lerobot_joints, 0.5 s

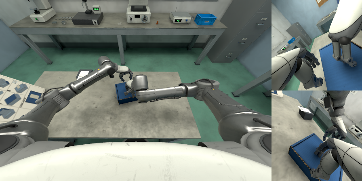R joints 52 31 -80 122 24 -80 73, 493 39 94, -8 -2 -100, 87 48 -8, 48, tips 14 20 134, 26 86 135, 7 84 135, -11 45 64. L joints 39 37 -45 103 62 -59 -9, 632 76 95, 2 -9 -100, -43 90 -9, 42, tips 14 -21 134, 25 -79 136, 7 -80 135, -11 -43 71. Torso joints 790. Base. Head 0 56. Camera 127 1 676, 56 0 -83, 0 -100 0
{"right_j1.pos": 52.0, "right_j2.pos": 30.9, "right_j3.pos": -79.7, "right_j4.pos": 122.1, "right_j5.pos": 24.4, "right_j6.pos": -79.7, "right_j7.pos": 73.0, "right_grip.pos": 46, "right_thumb_x.pos": 13.7, "right_thumb_y.pos": 20.5, "right_thumb_z.pos": 133.6, "right_index_x.pos": 25.9, "right_index_y.pos": 85.6, "right_index_z.pos": 135.5, "right_middle_x.pos": 6.6, "right_middle_y.pos": 83.8, "right_middle_z.pos": 135.0, "right_ring_x.pos": -10.7, "right_ring_y.pos": 45.0, "right_ring_z.pos": 63.7, "left_j1.pos": 39.5, "left_j2.pos": 37.1, "left_j3.pos": -45.5, "left_j4.pos": 103.0, "left_j5.pos": 62.1, "left_j6.pos": -59.0, "left_j7.pos": -9.4, "left_grip.pos": 40, "left_thumb_x.pos": 13.8, "left_thumb_y.pos": -21.4, "left_thumb_z.pos": 134.0, "left_index_x.pos": 25.5, "left_index_y.pos": -79.4, "left_index_z.pos": 135.7, "left_middle_x.pos": 6.5, "left_middle_y.pos": -79.7, "left_middle_z.pos": 135.3, "left_ring_x.pos": -10.6, "left_ring_y.pos": -43.4, "left_ring_z.pos": 71.3, "t1.pos": 789.6, "forward.pos": 0.0, "left.pos": 0.0, "turn_left.pos": 0.0, "pan.pos": 0.0, "tilt.pos": 56.0}

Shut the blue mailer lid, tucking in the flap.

{"right_j1.pos": 53.1, "right_j2.pos": 31.7, "right_j3.pos": -78.5, "right_j4.pos": 127.6, "right_j5.pos": 21.1, "right_j6.pos": -84.1, "right_j7.pos": 74.3, "right_grip.pos": 56, "right_thumb_x.pos": 12.9, "right_thumb_y.pos": 13.9, "right_thumb_z.pos": 134.4, "right_index_x.pos": 25.8, "right_index_y.pos": 88.4, "right_index_z.pos": 135.5, "right_middle_x.pos": 6.5, "right_middle_y.pos": 89.0, "right_middle_z.pos": 134.9, "right_ring_x.pos": -10.7, "right_ring_y.pos": 43.3, "right_ring_z.pos": 71.4, "left_j1.pos": 41.4, "left_j2.pos": 38.7, "left_j3.pos": -43.8, "left_j4.pos": 106.6, "left_j5.pos": 63.1, "left_j6.pos": -62.1, "left_j7.pos": -5.5, "left_grip.pos": 41, "left_thumb_x.pos": 13.9, "left_thumb_y.pos": -22.0, "left_thumb_z.pos": 134.0, "left_index_x.pos": 25.5, "left_index_y.pos": -79.4, "left_index_z.pos": 135.8, "left_middle_x.pos": 6.5, "left_middle_y.pos": -79.6, "left_middle_z.pos": 135.4, "left_ring_x.pos": -10.6, "left_ring_y.pos": -43.7, "left_ring_z.pos": 70.6, "t1.pos": 789.5, "forward.pos": 0.0, "left.pos": -0.1, "turn_left.pos": 0.0, "pan.pos": 0.0, "tilt.pos": 56.0}
